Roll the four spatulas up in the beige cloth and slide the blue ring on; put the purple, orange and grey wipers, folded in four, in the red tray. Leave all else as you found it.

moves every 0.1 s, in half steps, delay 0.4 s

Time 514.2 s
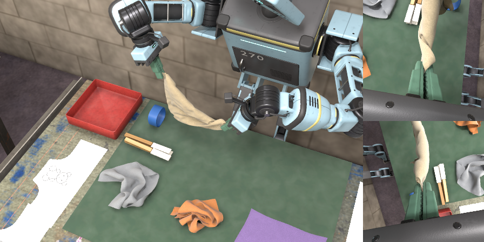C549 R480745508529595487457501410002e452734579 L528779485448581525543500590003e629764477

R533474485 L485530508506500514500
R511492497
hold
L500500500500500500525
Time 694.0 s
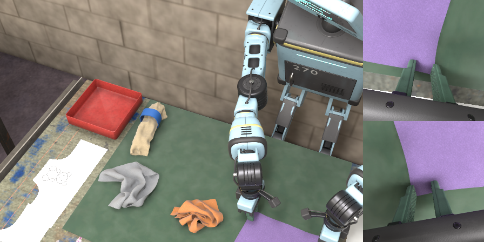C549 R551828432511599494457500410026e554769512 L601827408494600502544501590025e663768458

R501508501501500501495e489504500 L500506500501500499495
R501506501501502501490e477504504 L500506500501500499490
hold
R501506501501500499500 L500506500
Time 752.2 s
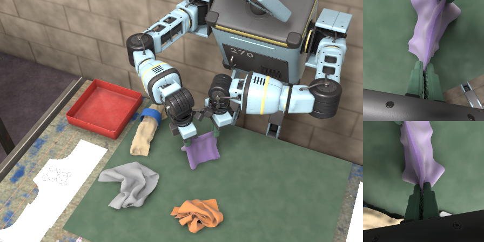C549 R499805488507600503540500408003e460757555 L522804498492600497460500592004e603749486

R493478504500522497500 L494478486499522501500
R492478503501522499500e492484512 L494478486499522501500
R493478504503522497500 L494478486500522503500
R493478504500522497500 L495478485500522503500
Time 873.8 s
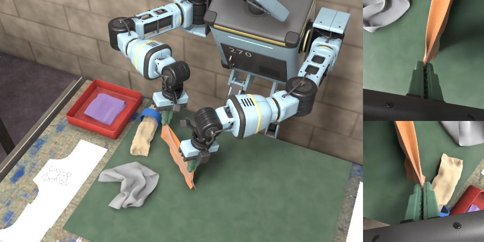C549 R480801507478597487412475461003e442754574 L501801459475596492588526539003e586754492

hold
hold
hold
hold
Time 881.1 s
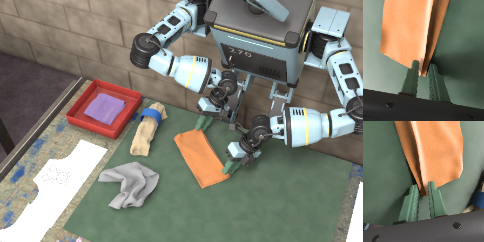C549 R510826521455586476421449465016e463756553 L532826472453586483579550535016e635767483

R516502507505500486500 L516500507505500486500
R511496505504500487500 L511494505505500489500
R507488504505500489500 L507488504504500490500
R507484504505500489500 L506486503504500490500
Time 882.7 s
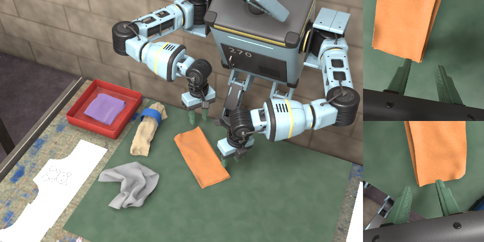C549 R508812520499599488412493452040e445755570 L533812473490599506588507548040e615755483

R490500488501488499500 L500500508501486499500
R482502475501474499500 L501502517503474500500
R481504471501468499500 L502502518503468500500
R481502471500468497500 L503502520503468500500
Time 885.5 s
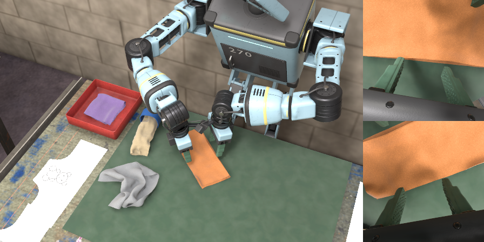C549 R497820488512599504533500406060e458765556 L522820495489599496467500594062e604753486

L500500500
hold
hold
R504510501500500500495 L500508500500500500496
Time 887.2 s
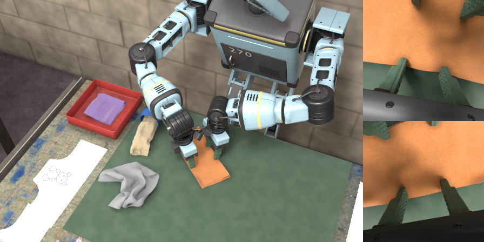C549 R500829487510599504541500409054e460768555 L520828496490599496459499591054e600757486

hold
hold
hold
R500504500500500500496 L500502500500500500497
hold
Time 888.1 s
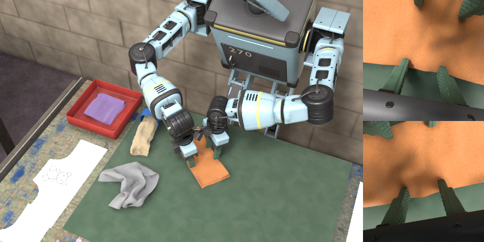C549 R500829487509599504540500409047e460768555 L520828496491599495459501591047e600757486

L500502500500500500500
L500502500
R500504500501500499497 L500502500500500500497
R500504500501500499497
hold
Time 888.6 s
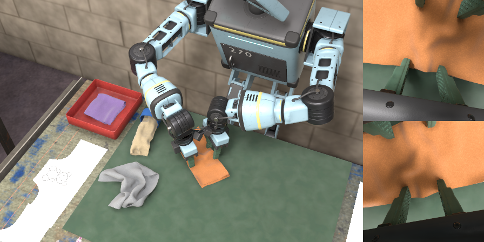C549 R500829487509599504540500409045e460768554 L520828496490599496459500591044e600757486

hold
R500504500500500500496 L500502500500500500496
hold
hold
hold
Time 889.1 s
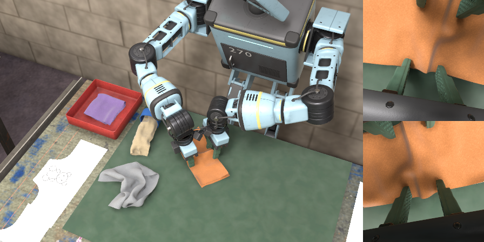C549 R500829487510599504540500409042e461768554 L520828496490599495459500591041e600757486

R500504500500500500497 L500502500501500499497
hold
hold
hold
R500504500500500500497 L500502500501500501497
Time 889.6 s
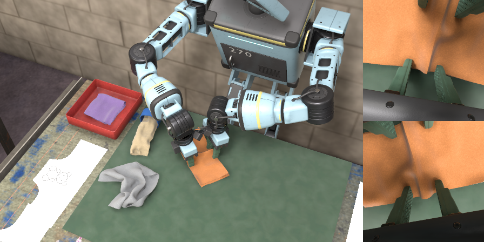C549 R500829487510599504540500409038e461768554 L520828496490599495459501591037e600757486

hold
hold
hold
hold
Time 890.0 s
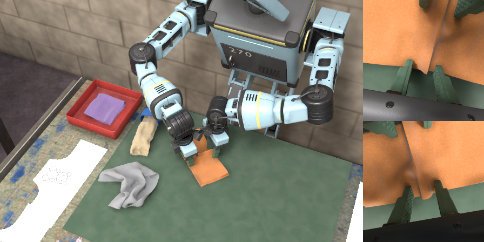C549 R500829487509599504540500409032e461768554 L520828496491599496459500591032e600757486

hold
R500504500500500500495 L500502500500500500495
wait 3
R500504500501500499496 L500502500500500500496
hold
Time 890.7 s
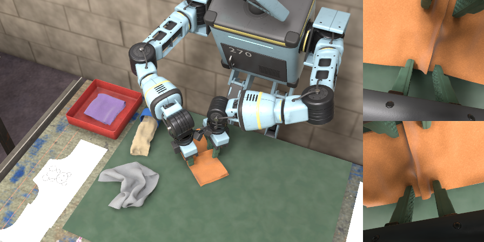C549 R500829487509599504540500409028e460768554 L520828496490599496459500591027e600757486

hold
hold
R500504500500500500496 L500502500501500499496
hold
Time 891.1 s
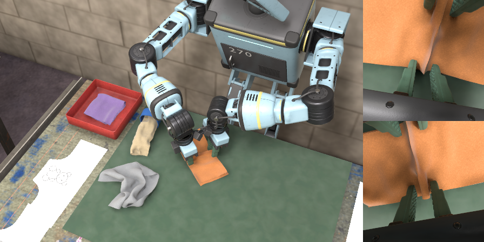C549 R500829487510599504540500409024e461768554 L520828496490599495459500591023e600757486

hold
hold
R500504500500500500495 L500504500500500500495
hold
hold
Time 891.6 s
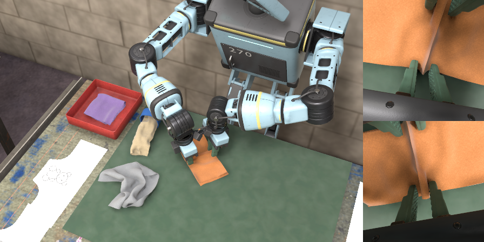C549 R500829487510599504540500409020e461768554 L520828496491599496459500591019e600757486

hold
R500504500500500500496 L500502500500500500496
hold
hold
hold
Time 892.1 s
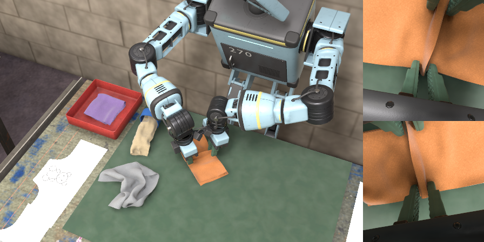C549 R500829487509599504540500409015e461768554 L520828496491599496459500591015e600757486

R500504500501500499497 L500504500500500500497
R500504500501500499505
hold
hold
R500504500500500500492 L500504500503500500497
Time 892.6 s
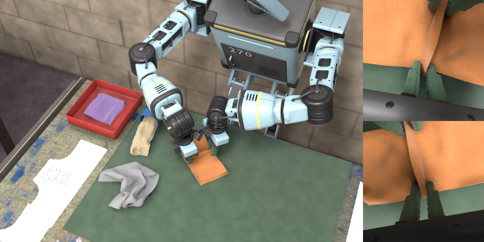C549 R500829487509600504540500409012e460768554 L520828496491599495459500591011e600757486

hold
R499504501500500500497
hold
R500504500500500500495
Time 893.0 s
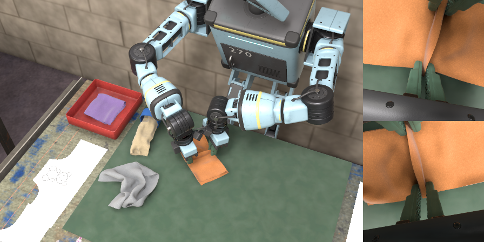C549 R500829487510599504540500409009e461768554 L520828496490599495459500591005e600757486

L501504499500500500490
hold
hold
hold
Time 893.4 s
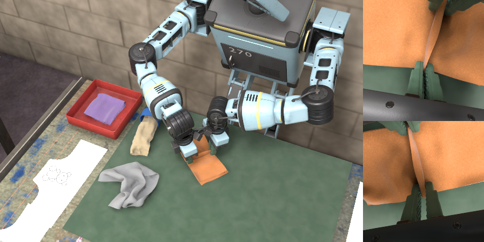C549 R500829487510599504541499409010e460768555 L520828496490599496459500591004e600758486

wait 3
R499498501 L501498499
R499492501 L501492499
R500486500 L500488500
R500482500 L500484500
R500474500 L500474500
R500464500501500499500 L500466500
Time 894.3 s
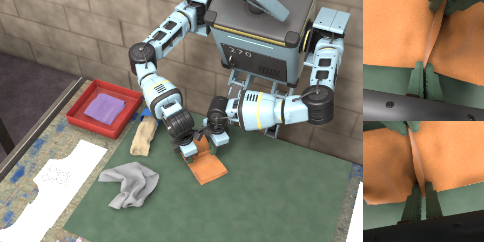C549 R500828487510599504541499409009e460768555 L520828496490599496460500591004e600757486

R500460500 L500462500e500472503
R500462500 L500460500
R500462500 L499460501499500501500
R500462500 L500462500
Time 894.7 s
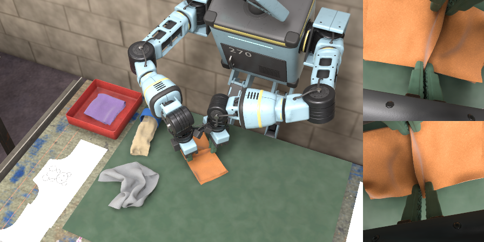C549 R500824487510599504541500409009e460766555 L520824496490599496459500591004e601756486

R500460500501500499500e501474499 L500462500
R499460499 L500462500
R499460499 L500460500
R500462500 L499462499
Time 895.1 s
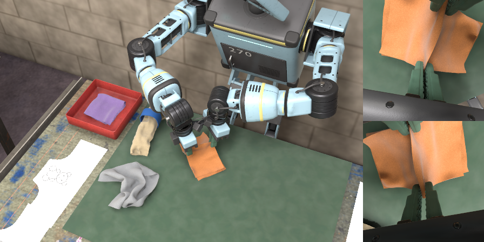C549 R500815487510599504540500409009e460762555 L520815496490599496459500591004e601750487

R495470506501508499500 L496468499500508503500
R488476510501516499500 L491476497500516503500
R486480512501518499500 L489480498499518501500
R489480512501518499500 L487480499500518500500e492486506
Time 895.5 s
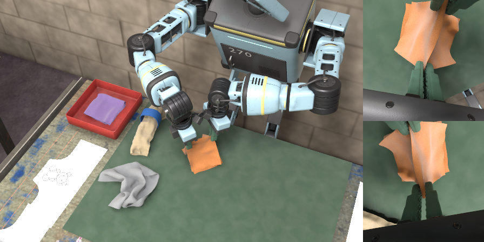C549 R500808487511599505540500409009e460757554 L520807496490599495459500591004e602746487

R486480512500520500500 L489480498500520500500e492486506
R486480512499520499500 L490480496500520503500e496498502
R488480513500520497500 L489480498500520503500e496500502
R488476510501518499500 L489478498499518501500
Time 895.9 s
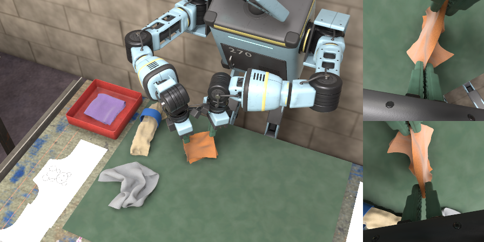C549 R498801489512599504531500405009e458755556 L518800495488599496468500595004e602745488

R486480512501518499500 L489480498499518501500
R486480512501520499500 L489480498500520503500
R486480512501520499500 L489480498501520501500
R486478512500518500500 L489480498500520500500
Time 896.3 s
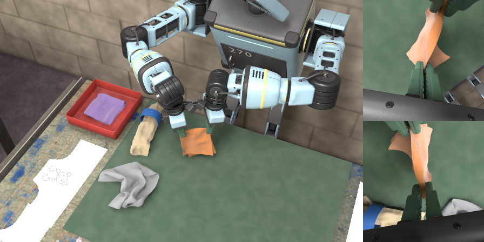C549 R495796492514599502516499401009e454752560 L516795495486599498483500599004e600743488

R488478513500518500500 L489480498499520501500
R488480513501518499500 L489480498499520501500
R485484513499518499500e482484525 L484482499497518503500
R481486512494518500500e478486529 L480486501494518503500
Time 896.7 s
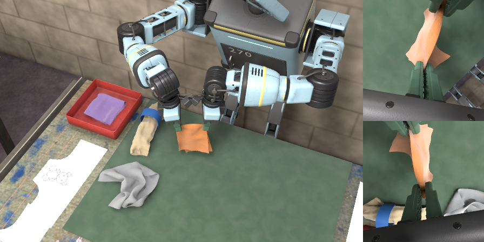C549 R492792494515599501503500400009e451751563 L514791494485599500496500600004e599742489

R479486513493518502500 L477486501493518502500
R481488515493518502500 L477486501493518502500
R481486515493518502500 L477486501493518504500
R481486515493518502500 L477486501493518504500
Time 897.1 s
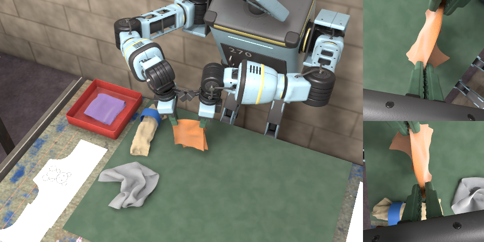C549 R489787497516599498487500401009e448748568 L510786494484599501513501599004e596741490

R481486515493518502500 L477486501494518503500e483486512
R479488513493518502500 L477486501494518503500e485490510
R479488513493518502500 L476488502492518503500e482494511
R481488515494516500500 L479490499493518502500
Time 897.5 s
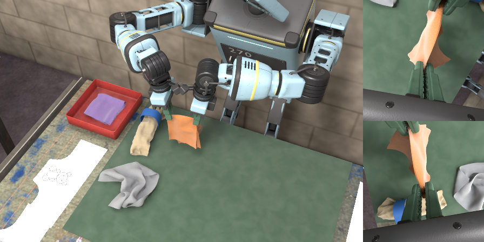C549 R485784500514599490474494404009e443747574 L505783494482598498526507596004e592740492

R489490509497510500500 L487492499
L497496500499502501500
R500500500500500500500
hold
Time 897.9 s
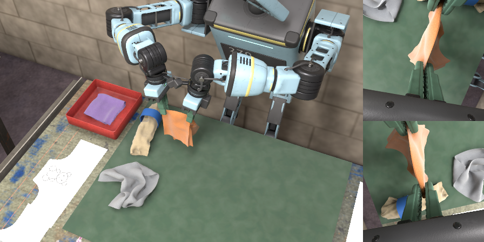C549 R480781503511598482460488409008e440746580 L500780495479598496539512591004e588738495

hold
B500498500
B500495500
B500492500
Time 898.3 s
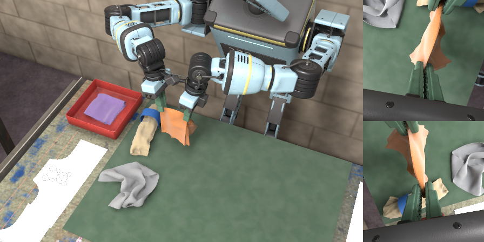C549 R479780504510598480456487411008e439745582 L498779495478597495543514589004e587738495

B500488500
B500485500
B500481500
B500478500
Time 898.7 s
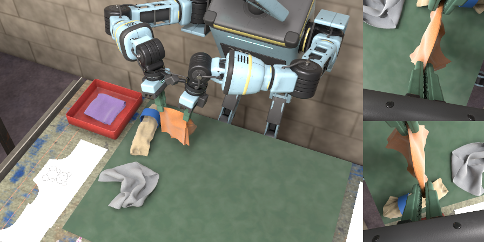C549 R478780505510598480456486411008e438745583 L498779495478597495543514589004e586738496

B500475500
B500472500
B500470500
R497500500 B500468500
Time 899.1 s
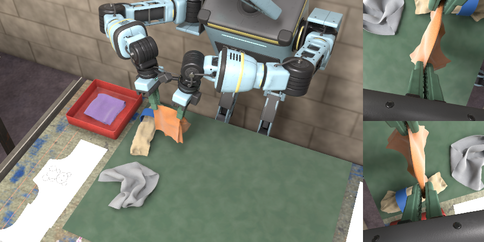C549 R472780508510598480456486411008e432745586 L492779498478597495543514589004e580738499

B500467500
B500465500
B500464500
B500463500
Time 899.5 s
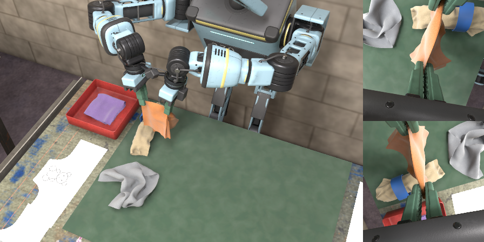C549 R461780513510598480456486411008e421745591 L481779503478597495543514589004e569738504

B500462500
B500462500
B500462500
B500464500
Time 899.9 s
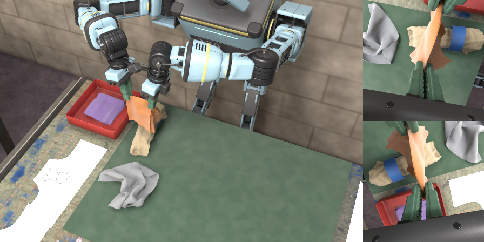C549 R447780520510597480456487411008e407745598 L467779510478597495543514589004e555738511

B500464500
B500465500
B500467500
B500469500
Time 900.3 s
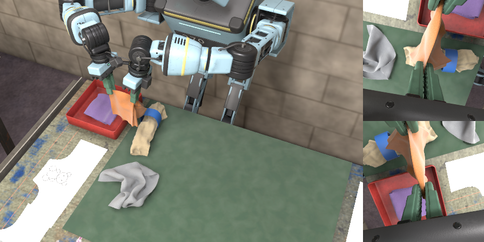C549 R432780527510597480456487411008e392745605 L451779517478597495543514589004e540738518

B500472500
B500474500
B500477500
B500480500
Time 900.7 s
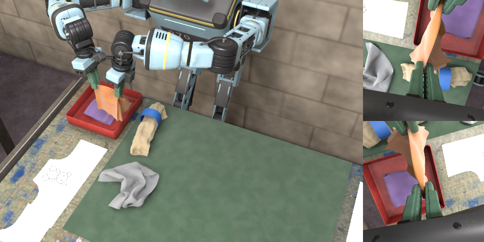C549 R419780533510597480456487411008e378745612 L439779523478597495543514589004e526738525

B500483500
B500487500
B500490500
B500494500
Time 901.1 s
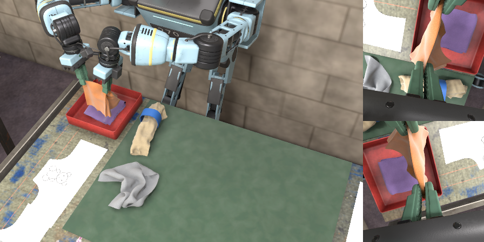C549 R407780539510597480456487411008e367745617 L427779529478598495543514589004e515738530

hold
hold
hold
hold
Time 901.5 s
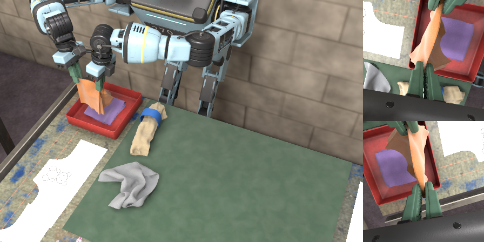C549 R402780542510597480456487411008e362745619 L421779532478597495543514589004e510738533

hold
hold
hold
R499510499493500504500 L499512499492500503500
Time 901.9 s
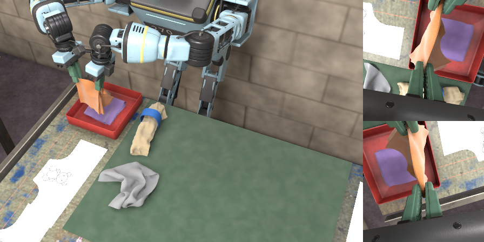C549 R401780542510598480457487411008e361745620 L421779532478597495543514589004e509738533

R496522496485500510500 L497522497483500506500
R496528496482500511500 L496526496479500508500
R496526496482502511500 L497524494479500508500
R496526496482502513500 L497524494480500506500
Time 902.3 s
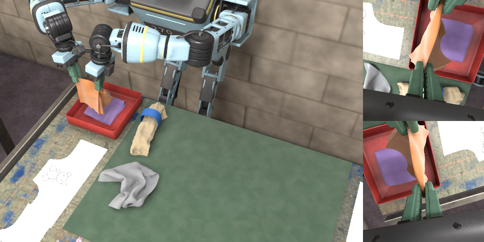C549 R401780542510597480457487411008e361745620 L421779532478597495543514589004e509738533

R496526496482500513500 L497524494480500506500
R496524496482500511500 L497524497480500506500
R496524496482502511500 L497524497479500508500
R494526497482502511500 L497524494479498508500
